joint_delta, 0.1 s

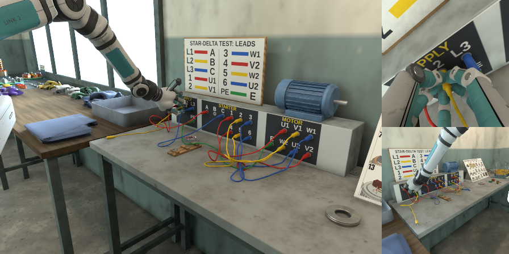R joints -38 62 75 -135 24 -33, 771 460 105, 83 28 -48, -45 -15 -88, 11, tips 0 -11 143, 10 -4 146, 10 10 144, -10 11 145, -10 -4 147. Torso joints 701. Camera 290 -667 403, 40 86 -31, 91 -42 -1

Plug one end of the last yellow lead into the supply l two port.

R502504491506496492522t500529474i456515448m473466454r527466454l545516445
